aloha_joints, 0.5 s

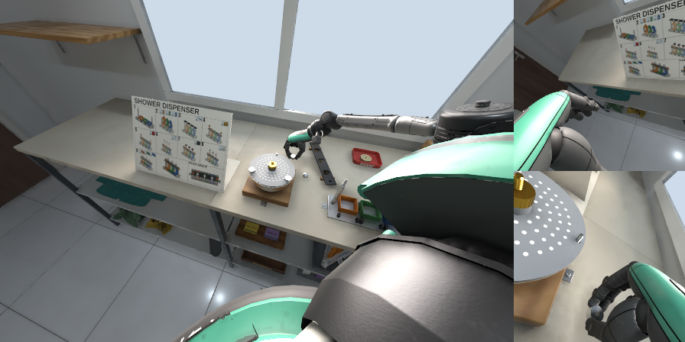R joints 70 79 -93 77 122 -37 -51, 478 -486 53, 0 -1 -100, 88 48 -1, 13, tips 15 31 124, 24 57 125, 6 60 125, -9 40 61, -20 40 55. L joints 91 66 -54 132 80 -100 60, 381 196 391, 0 0 -100, -100 0 0, 96, tips 15 12 123, 21 -106 124, 4 -106 125, -13 -107 122, -28 -104 102. Torso joints 354. Base. Head -32 45. Camera 83 -44 552, 58 -37 -73, -53 -85 2
[1.589, 1.156, -0.942, 2.307, 1.391, -1.746, 1.055, 1.00, 0.015, 0.012, 0.123, 0.021, -0.106, 0.124, 0.004, -0.106, 0.125, -0.013, -0.107, 0.122, -0.028, -0.104, 0.102, 1.222, 1.381, -1.620, 1.338, 2.126, -0.645, -0.895, 0.13, 0.015, 0.031, 0.124, 0.024, 0.057, 0.125, 0.006, 0.060, 0.125, -0.009, 0.040, 0.061, -0.020, 0.040, 0.055, 0.354, 0.000, 0.000, 0.000, -0.557, 0.785]

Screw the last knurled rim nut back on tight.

[1.589, 1.158, -0.941, 2.309, 1.392, -1.745, 1.055, 1.00, 0.015, 0.012, 0.123, 0.021, -0.106, 0.124, 0.004, -0.106, 0.125, -0.013, -0.107, 0.122, -0.028, -0.104, 0.102, 1.269, 1.341, -1.523, 1.256, 2.196, -0.964, -1.203, 0.00, 0.016, 0.045, 0.120, 0.022, 0.050, 0.123, 0.006, 0.052, 0.122, -0.010, 0.041, 0.058, -0.021, 0.041, 0.052, 0.354, 0.000, 0.000, 0.000, -0.557, 0.784]
